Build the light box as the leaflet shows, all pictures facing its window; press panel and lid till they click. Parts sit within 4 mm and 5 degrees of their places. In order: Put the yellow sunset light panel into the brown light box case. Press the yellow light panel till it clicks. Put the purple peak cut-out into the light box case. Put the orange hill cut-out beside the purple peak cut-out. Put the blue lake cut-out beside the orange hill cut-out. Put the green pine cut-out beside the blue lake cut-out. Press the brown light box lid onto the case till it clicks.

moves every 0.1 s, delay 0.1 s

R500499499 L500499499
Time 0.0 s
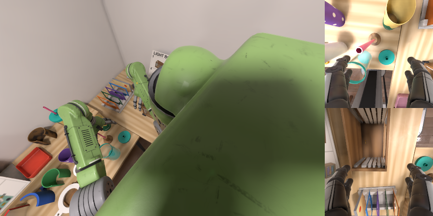C560 R463657355500600500456500410126t518426647i518574647m482574647r482426647e500616291 L411657298500600500544500590126t518574647i518426647m482426647r482574647e444609230 E436560

R501496499 L500497499
R501489499e500491500 L501490498e500491500
R501482498e500483500 L501481498e500483500
R500476498e500478500 L501475498e500478500
R500474498e499477501 L501475498e499477501
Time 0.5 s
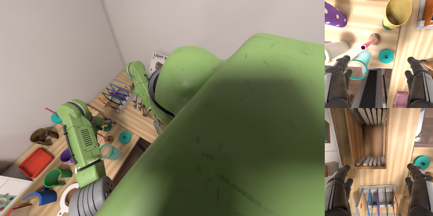C560 R463656355500600500456500410126t518426647i518574647m482574647r482426647e500617291 L411656298500600500544500590126t518574647i518426647m482426647r482574647e444609230 E436560

R501476499e500477501 L500477499e500477501
R501482499e500481500 L500482499e500480500
Re500489500 L500491499e500488500
hold
R500499498
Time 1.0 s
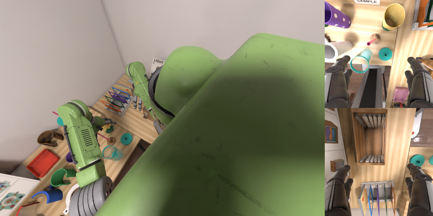C560 R463657355500600500456500410126t518426647i518574647m482574647r482426647e500616291 L411657298500600500544500590126t518574647i518426647m482426647r482574647e444608230 E436560

hold
hold
hold
B500500497
B500501492
B501502485
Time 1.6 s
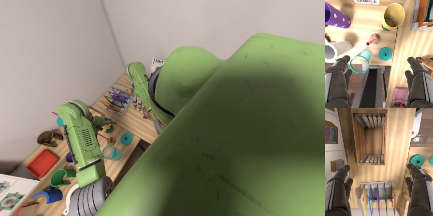C560 R463656355500600500456500410126t518426647i518574647m482574647r482426647e500616291 L411656298500600500544500590126t518574647i518426647m482426647r482574647e444608230 E436560

B501503478
B501504472
B501505465
B502506459
B502507453
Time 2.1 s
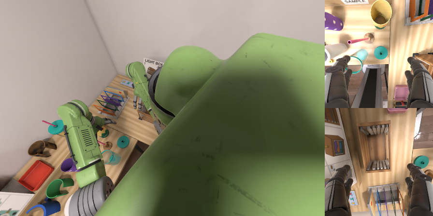C560 R463657354500600500456500410126t518426647i518574647m482574647r482426647e500616291 L411656298500600500544500590126t518574647i518426647m482426647r482574647e444608229 E436560

B502508447
B502508442
B503509437
R501499499 B503510432
B503510428
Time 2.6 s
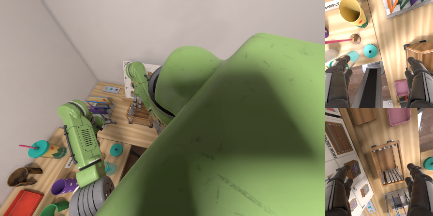C560 R463657355500600500456500410126t518426647i518574647m482574647r482426647e499616291 L411656298500600500544500590126t518574647i518426647m482426647r482574647e444608229 E436560

B503510425
B504511421
B504512419
B504512417
B503511416
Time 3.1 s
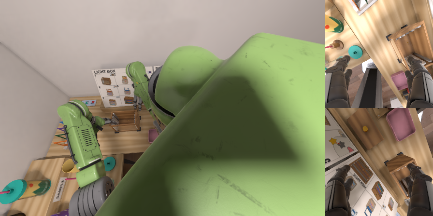C560 R463657355500600500456500410126t518426647i518574647m482574647r482426647e499616291 L411656298500600500544500590126t518574647i518426647m482426647r482574647e444608228 E436560

B504512414
B504512413
B504512414
B504512415
B504512416
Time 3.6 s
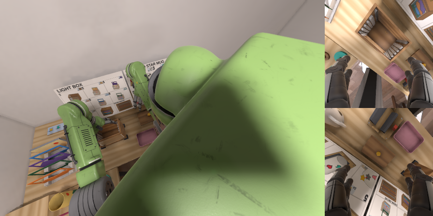C560 R463657355500600500456500410126t518426647i518574647m482574647r482426647e499616291 L411656298500600500544500590126t518574647i518426647m482426647r482574647e445608229 E436560

B503511417
B503511420
B504511423
B504510427
B503510430
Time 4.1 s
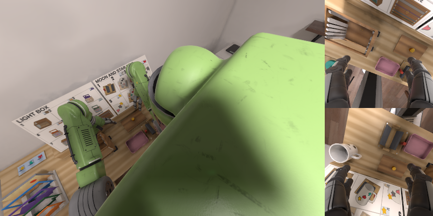C560 R463656355500600500456500410126t518426647i518574647m482574647r482426647e499616291 L411656298500600500544500590126t518574647i518426647m482426647r482574647e444608229 E436560

B502509434
B502509439
B503508444
B502507450
B502506455
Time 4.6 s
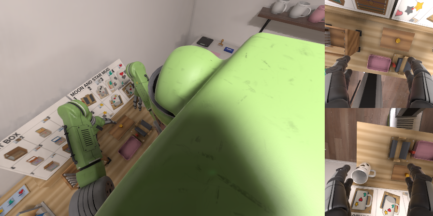C560 R463656355500600500456500410126t518426647i518574647m482574647r482426647e499616291 L411656298500600500544500590126t518574647i518426647m482426647r482574647e444608229 E436560

B501506461
B501505468
B501503475
B501502481
B501502488
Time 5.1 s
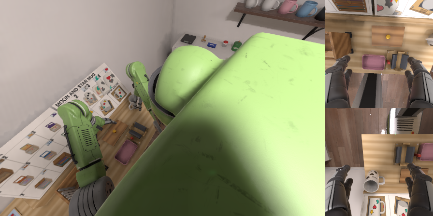C560 R463656355500600500456500410126t518426647i518574647m482574647r482426647e500616291 L411656298500600500544500590126t518574647i518426647m482426647r482574647e444608230 E436560

hold
hold
hold
hold
hold
E501500
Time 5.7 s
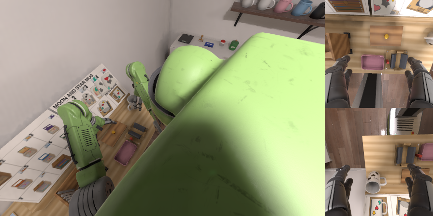C560 R463656355500600500456500410126t518426647i518574647m482574647r482426647e500616291 L411656298500600500544500590126t518574647i518426647m482426647r482574647e444608230 E436560

E512498
E534494
E564490
E595485
E622480
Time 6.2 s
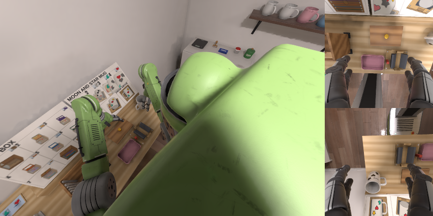C558 R484657358500600500442500419126t518426647i518574647m482574647r482426647e510616289 L423657310500600500558500581126t518574647i518426647m482426647r482574647e445609238 E445558

E643477
E657475
E662474
E659474
E647476
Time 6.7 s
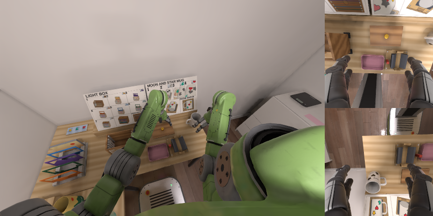C551 R576659327500600500401500483126t518426647i518574647m482574647r482426647e546619260 L499659337500600500599500516126t518574647i518426647m482426647r482574647e464611270 E490551

E627479
E600484
E567489
hold
hold
